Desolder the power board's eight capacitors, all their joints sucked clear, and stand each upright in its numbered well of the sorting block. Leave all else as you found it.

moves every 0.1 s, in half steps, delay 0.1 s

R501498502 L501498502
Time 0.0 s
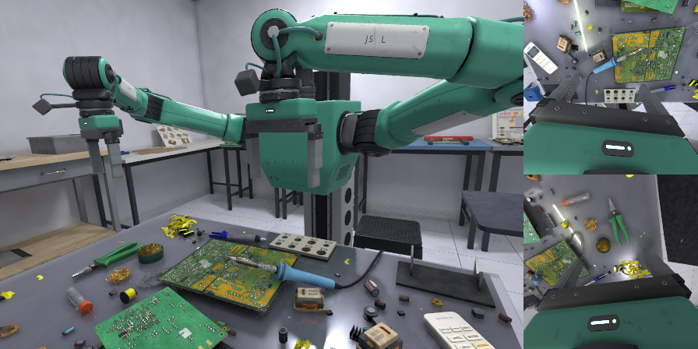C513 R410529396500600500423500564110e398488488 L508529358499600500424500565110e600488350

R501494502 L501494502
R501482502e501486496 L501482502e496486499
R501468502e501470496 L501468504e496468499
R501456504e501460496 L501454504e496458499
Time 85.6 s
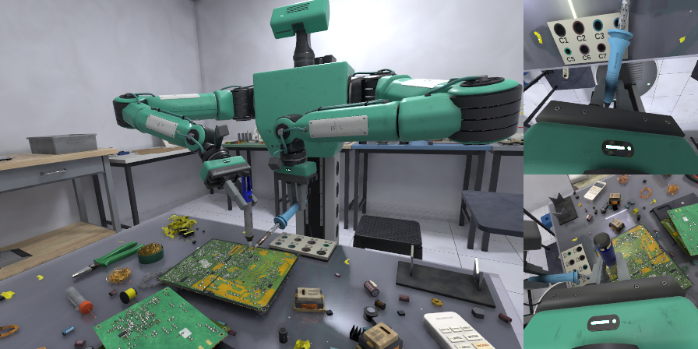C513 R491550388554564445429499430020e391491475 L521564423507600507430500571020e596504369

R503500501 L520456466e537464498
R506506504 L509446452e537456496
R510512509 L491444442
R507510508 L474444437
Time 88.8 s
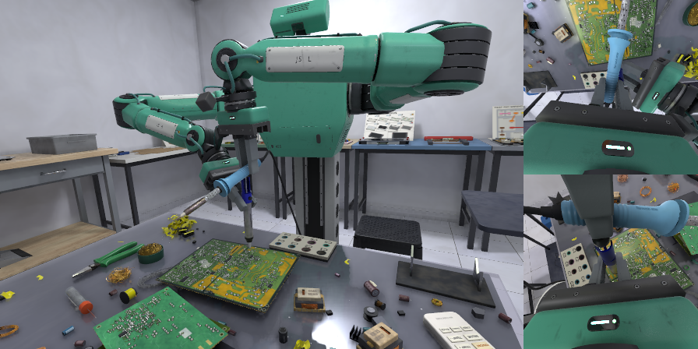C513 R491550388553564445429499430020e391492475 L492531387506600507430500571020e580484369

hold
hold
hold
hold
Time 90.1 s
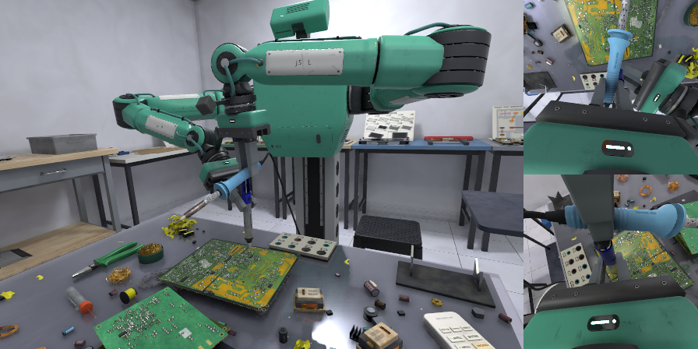C513 R491551388553564445429500430020e391492475 L492531387506600507430499571020e580484369

L507482502e498488501
L513478500e504482501
L523478498
L537482496
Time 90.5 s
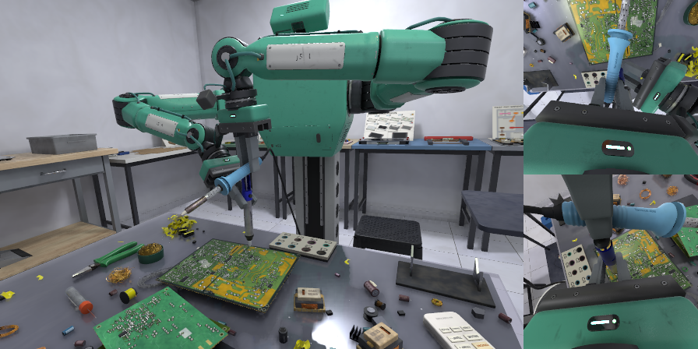C513 R491549388554564445429499430020e391491475 L493528387507600507430500571020e582481369

L547488494
R504500501 L556498510
L559508530
R504498501 L557516544
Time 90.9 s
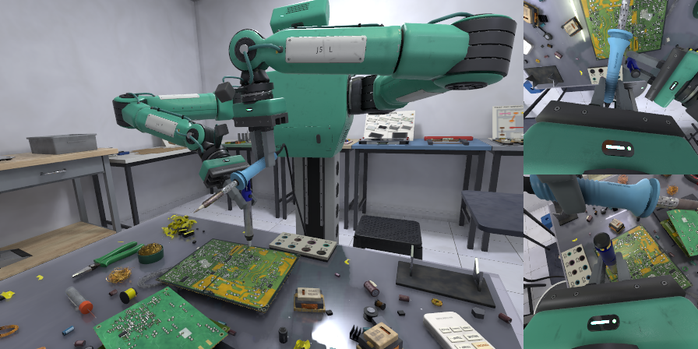C513 R491549388554564445429499430020e391491475 L504527388507600507430500571020e593482368

R504498501 L557524550
R504500501 L554538551
R504500501 L548550553e530526500
R504500501 L543558557e523530500
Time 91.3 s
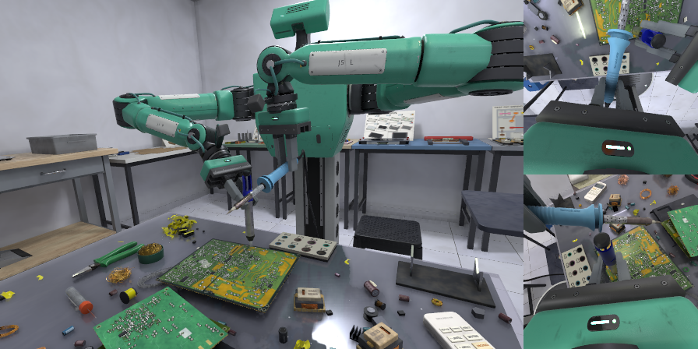C513 R492549388554564445429499430020e391491474 L516534398507600506430500571020e601486368

R504500501 L538564561e513530502
R505502502e502500493 L532570563e509542501
L527566560e501544502
R503498501 L519560555e494536500
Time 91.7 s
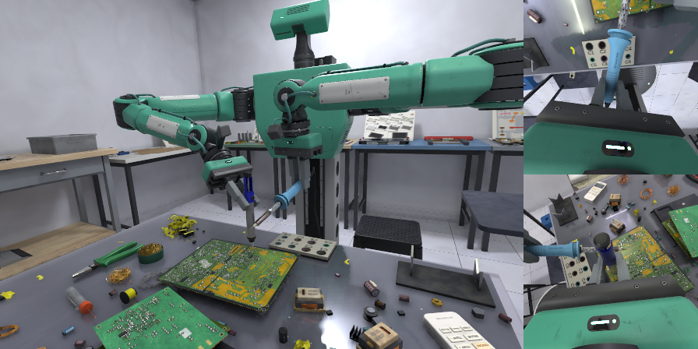C513 R493549388554564445429499430020e392491473 L523549411507600507430500571020e603495369

R503500501 L510552547e484534501
L500540536
L496530527
L495522516
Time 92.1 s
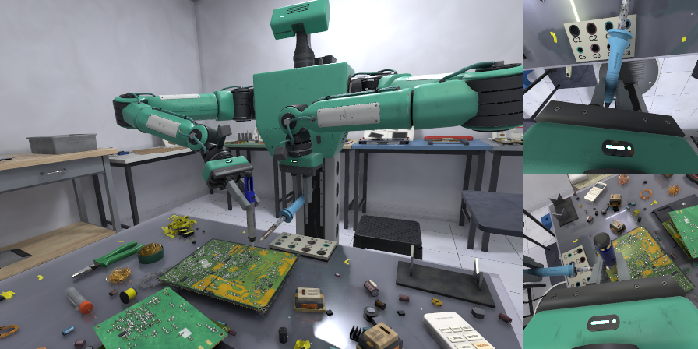C513 R493549387554564445429499430020e392491473 L524560420507600507430500571020e599501369

L493514509
L495506504
L499500503
hold
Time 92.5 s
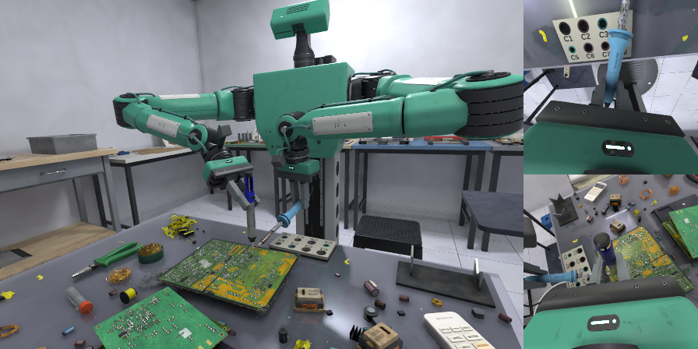C513 R493550387554564445429499430020e392491473 L523563422507600507430500571020e598503369

hold
hold
hold
L500500500
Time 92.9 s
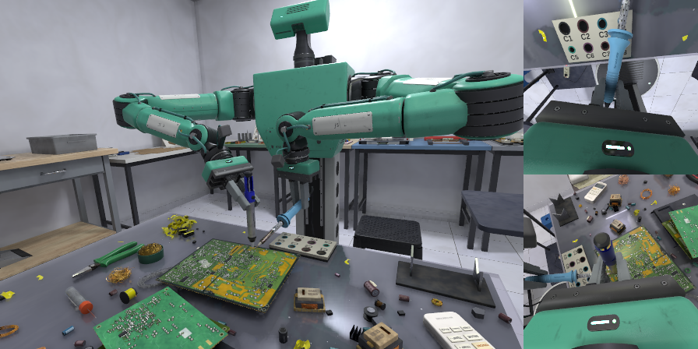C513 R493550387554564445429499430020e392491473 L523563422507600507430500571020e598502369

L498504501
L501506502
L501506504
hold
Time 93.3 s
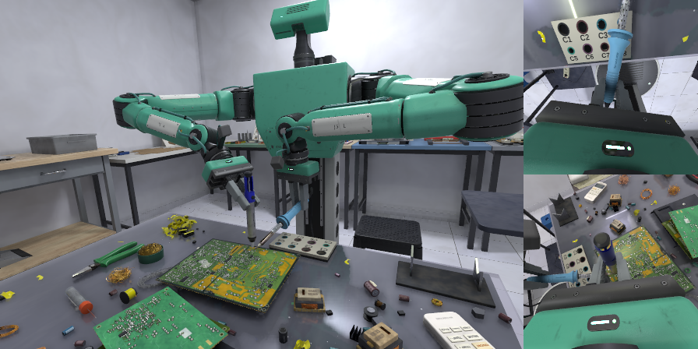C513 R493550387554564445429499430020e392491473 L523564422507600507430500571020e597503369

hold
L503498501
hold
hold
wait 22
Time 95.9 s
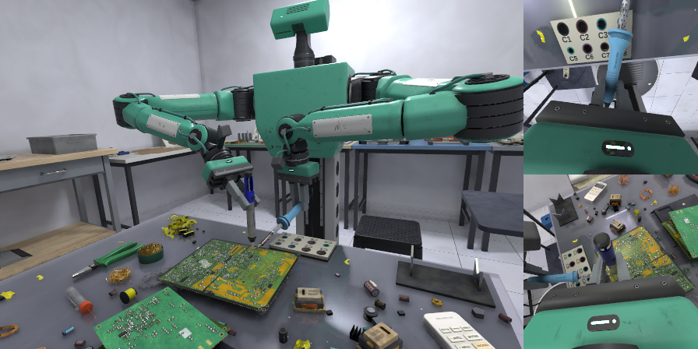C513 R493550387554564445429499430020e392491473 L523565422507600507430500571020e598503369

hold
hold
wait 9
L504496499
L512476485
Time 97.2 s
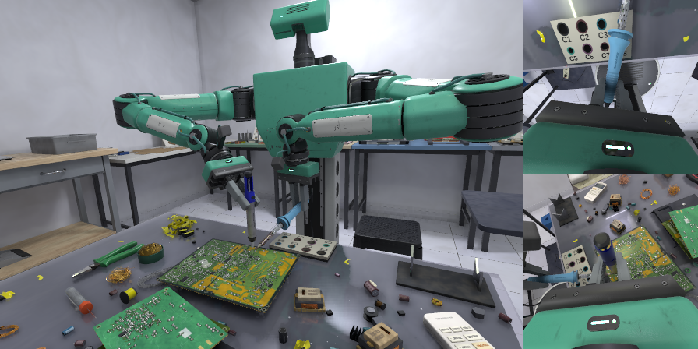C513 R493550387554564445429499430020e392491473 L523564422507600507430500571020e598503369

R503500503 L519454468
R509506507 L509444452
R510512511 L491444442
R506512506 L472444438
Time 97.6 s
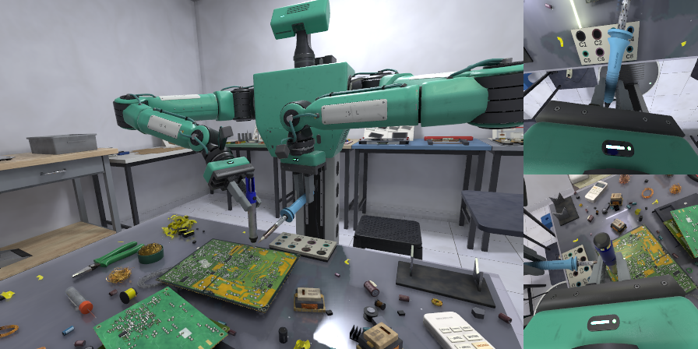C513 R494551389553564445429499430020e392493473 L525554412507600507430500571020e605496369

R501508504 L460446440
L456452447e475466496
R501500502 L458460457
R501500502 L464476474
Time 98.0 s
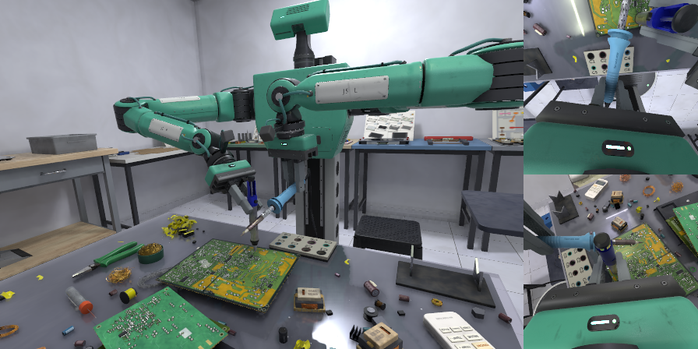C513 R494552389554564445429499430020e392495473 L515543400507599507430500571020e600489368

L470492487
L479498501
L487498511
hold
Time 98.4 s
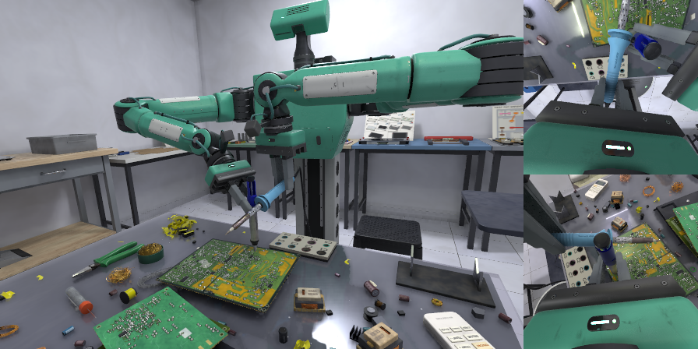C513 R494552389554564445429499430020e392495473 L510542399507600507429500571020e595489368

L498498505
hold
hold
hold
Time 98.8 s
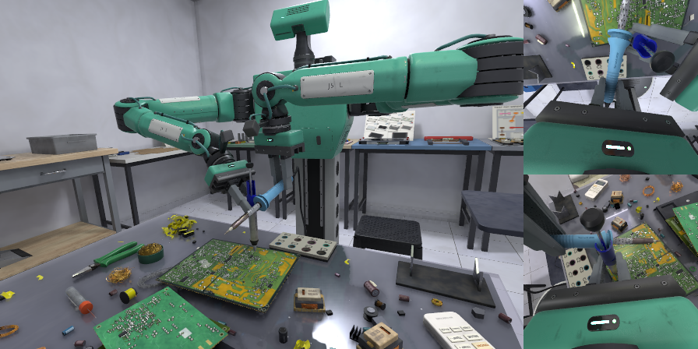C513 R494552389554564445429499430020e392495473 L510542399507600507429501571020e595489368

L501496502
R504498501 L501480496
R504496501 L500464487
R503494501 L502456482
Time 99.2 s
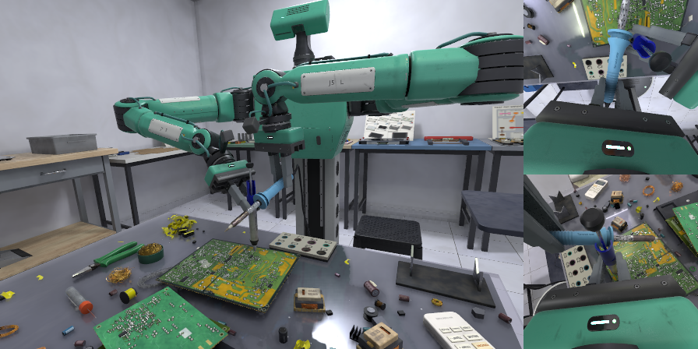C513 R494552389554564445429499430020e392495473 L510539397507600507430500571020e596487368

R501492502 L501456478
R500490500 L484448472
R499488496 L465440467
R496488495 L457438466
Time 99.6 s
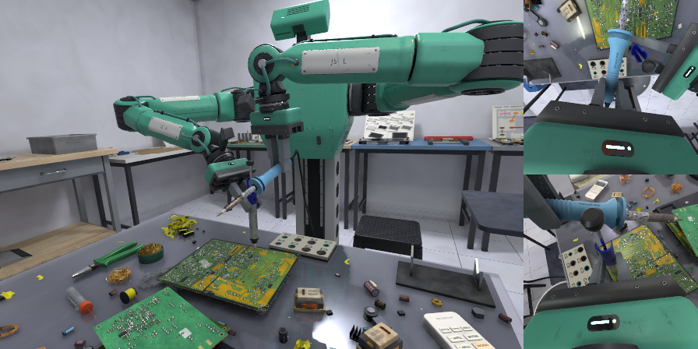C513 R494550388554564445429499430020e392493473 L506528391507600507430500571020e593482368

R495490498 L455442467
R497492499 L449456480
L446476496e443484507
L463506504e461496505
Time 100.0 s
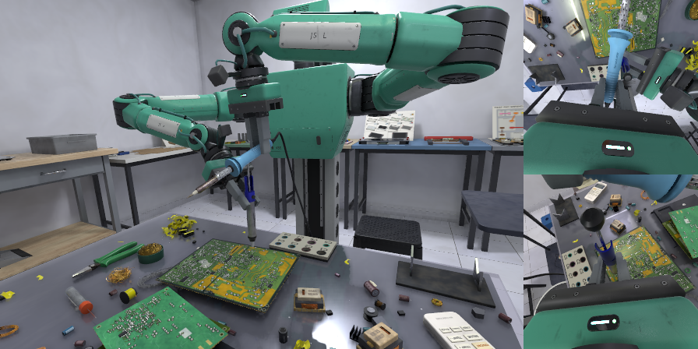C513 R493549387554564445429499430020e392492473 L495518386507599507430500571020e583477369

L487532506
L501546504
L503546501
L503546501
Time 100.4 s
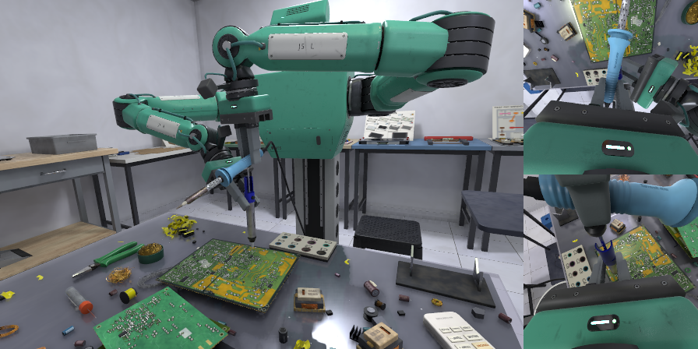C513 R493550387554564445429499430020e392492473 L493527387507600507430500571020e581481369

L503542503
L503530503
hold
hold
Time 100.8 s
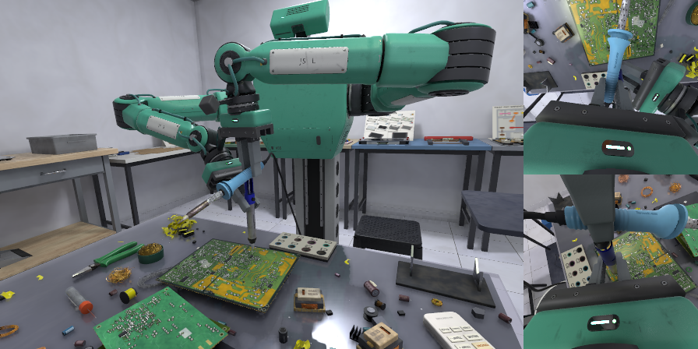C513 R493551388554564445429500430020e392492473 L493531386506600507430499571020e582483369

hold
hold
hold
hold
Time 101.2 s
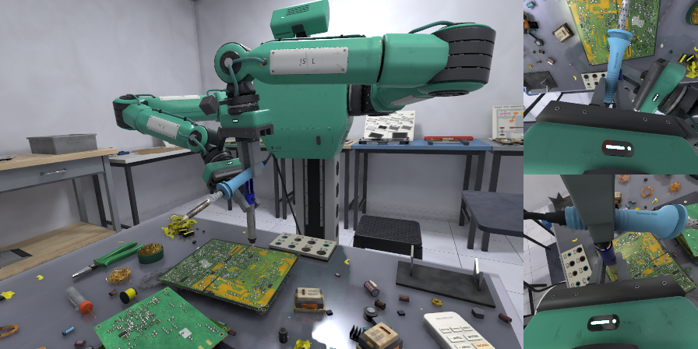C513 R493551388553564445429500430020e392492473 L493531386506600507430499571020e582483369

hold
hold
hold
hold
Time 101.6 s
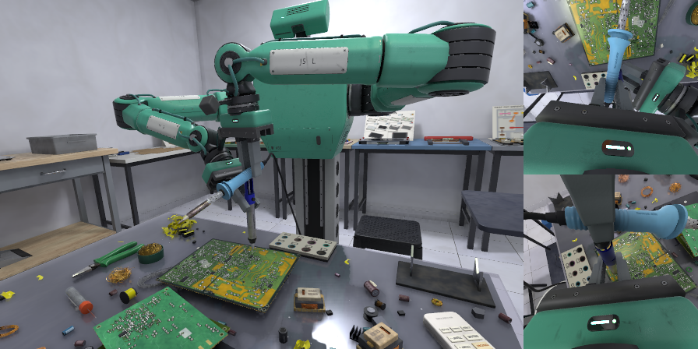C513 R493551388553564445429500430020e392492473 L493531386506600507430499571020e582483369

hold
hold
hold
L503496503501500497500
L507480502
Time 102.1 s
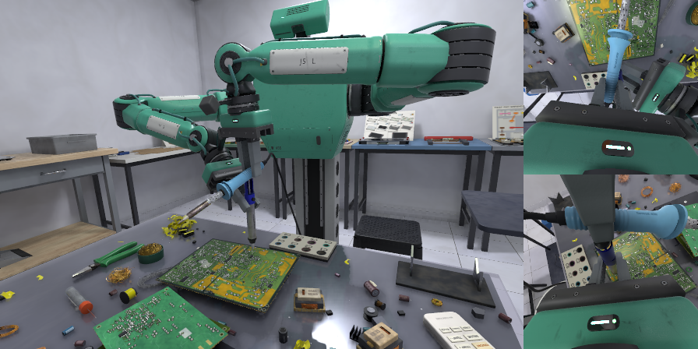C513 R493551388554564445429500430020e392492473 L493531386506600507430499571020e582483369

R503490503 L515476499501500497500
L525476498
R505500502 L539480495
R507500502 L551486495
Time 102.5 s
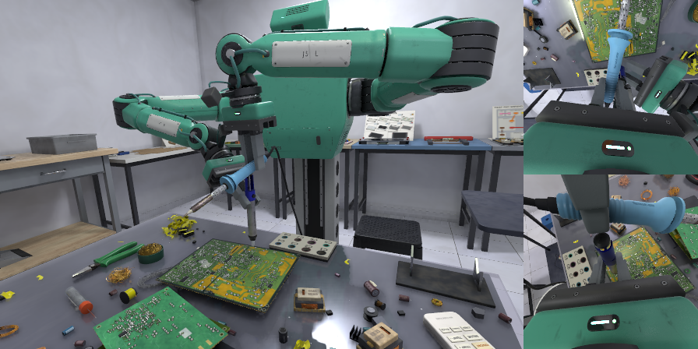C513 R493549388554564445429499430020e392492473 L497527386508599508430500571020e586481369

R513496500 L563496510e556496497
R516494499 L570504531
R517496500 L572512543
R517496500 L571522547
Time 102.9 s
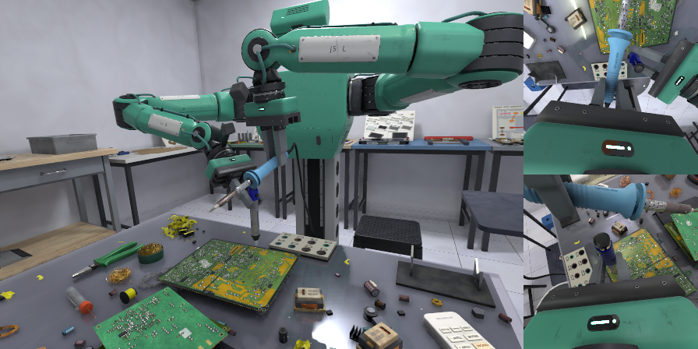C513 R496548387554564445429499430020e393493471 L511527390508599508430500571020e599482368

R519498500 L568536550
R521498499 L564548552
R521500499 L559560556
R519504500 L554566558e535530505
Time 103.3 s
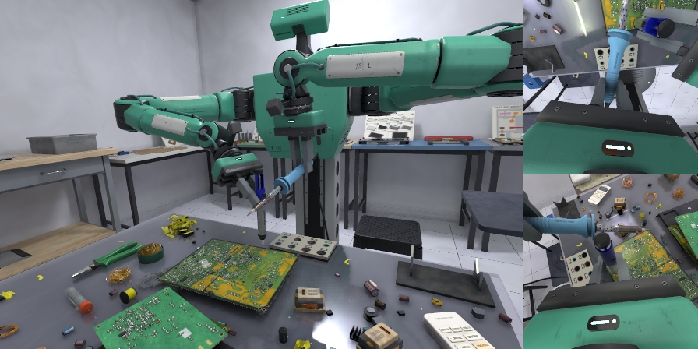C513 R500548387554564445429499430020e395494468 L525536401508599508430500571020e611488369

R517504500 L548572560
R515502501 L542570560
R511502501 L527562554
R509502501 L514552546
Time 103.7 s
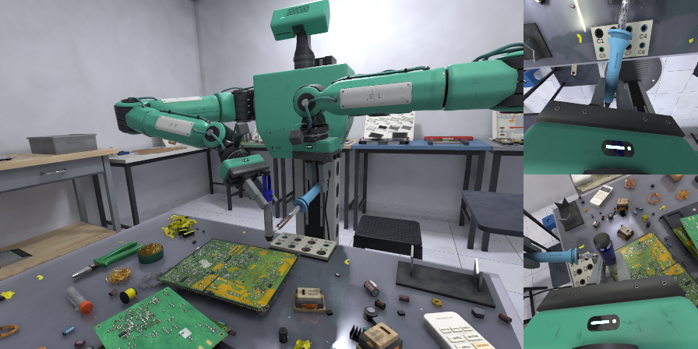C513 R503549386554564445429499430020e396496465 L535552413508599508430500571020e615496370

L504540537
L499532528
L495520516
R503498501 L493514509
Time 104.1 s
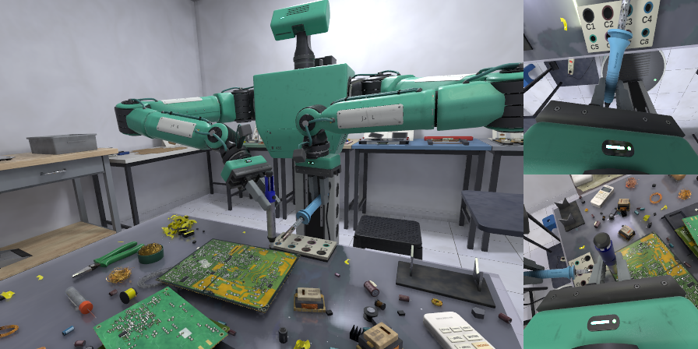C513 R504550386554564445429499430020e397497465 L535561420508599508430500571020e611501370

L493506505
hold
hold
hold
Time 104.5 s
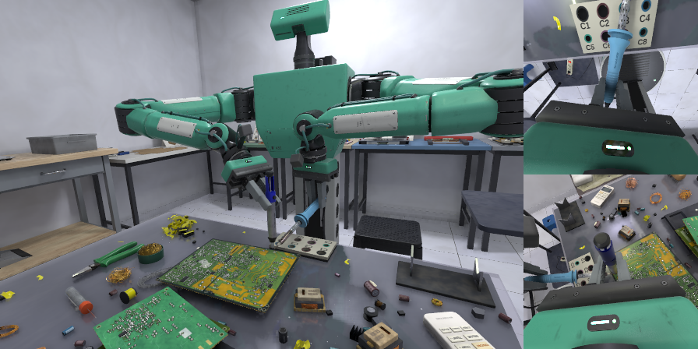C513 R504550386554564445429499430020e397497465 L534563420508599508430500571020e610502370

hold
L501498502
hold
hold
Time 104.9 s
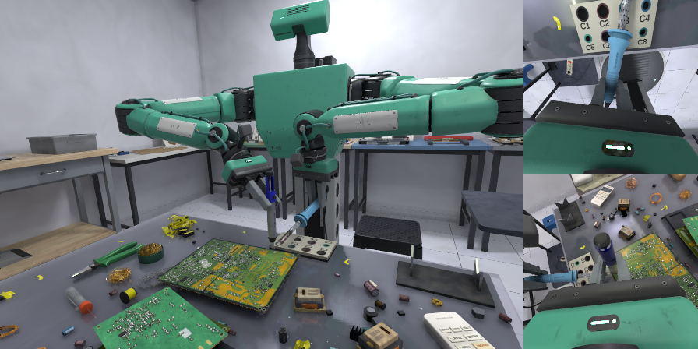C513 R504550386554564445429499430020e397497465 L534562420508599508430500571020e610502370

hold
hold
L499502503
L497504503
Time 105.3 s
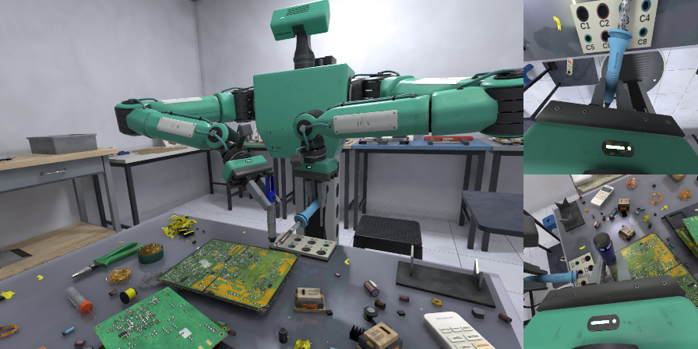C513 R504550386554564445429499430020e397497465 L534563420508599508430500571020e610502370

L497504503
L501504504
hold
L501500502
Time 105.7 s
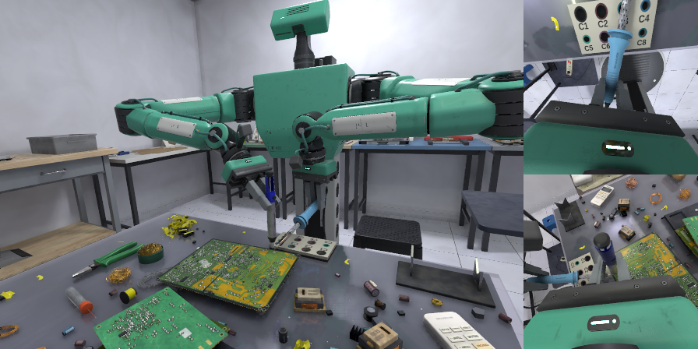C513 R504550386554564445429499430020e397497465 L534564421508599508430500571020e610503370

hold
L501498502
hold
hold
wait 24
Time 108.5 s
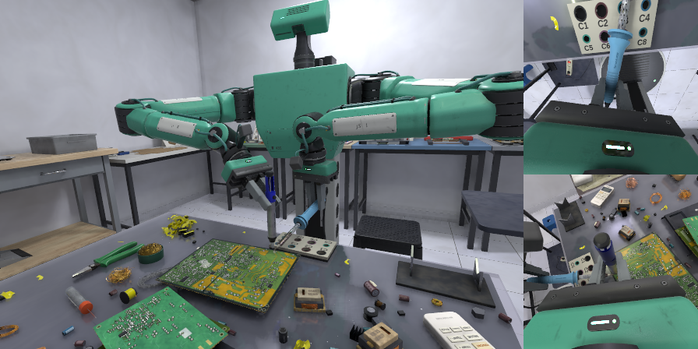C513 R504550386554564445429499430020e397497465 L534564421508599508430500571020e610503370

hold
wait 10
L502494499
L512476485
R501500504 L520456466
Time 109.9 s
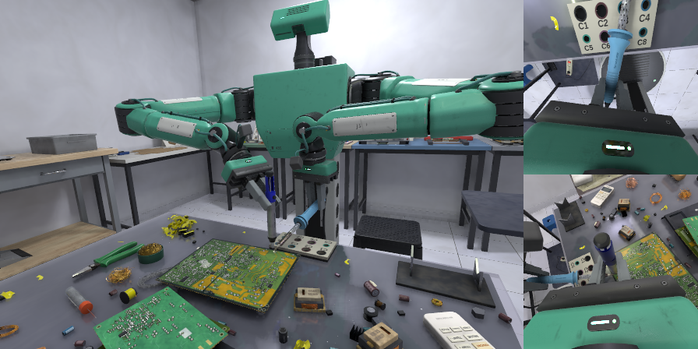C513 R504550386554564445429499430020e397497465 L534563420508599508430500571020e612502370

R505506507 L508446451
R508510510 L491446442
R505510509 L475448439e501460497
R501508504 L462448439e485462494
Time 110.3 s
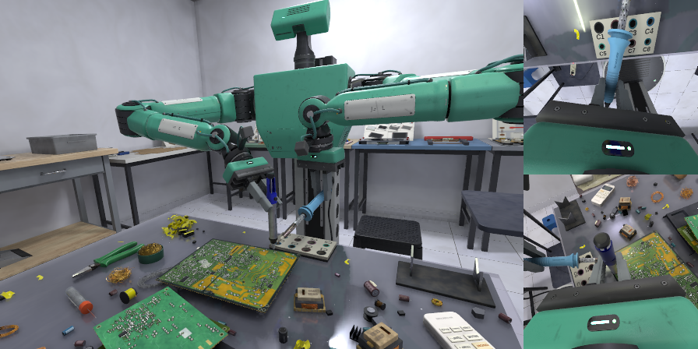C513 R505551387553564445429499430020e397499465 L535552409508599508430499571020e617494371

R499506503 L458452447e475478494
L458462457e468486492
L463476473e466490495
L470492487e469498496
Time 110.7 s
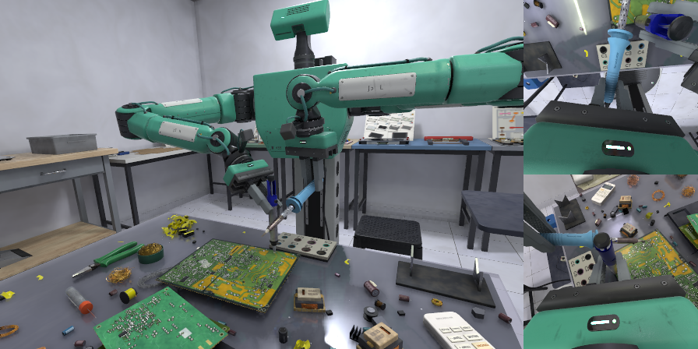C513 R505552388554563445429499430020e397500465 L526543398508599508430500571020e611489369

L480498503e476502498
L487498511e480500498
L493498511
L498498505
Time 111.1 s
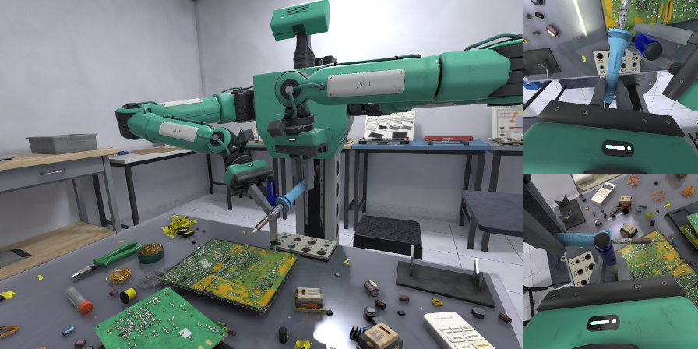C513 R505552388554563445429499430020e397500465 L522543398508599508429500571020e607489369

hold
hold
hold
R503498501 L499476492
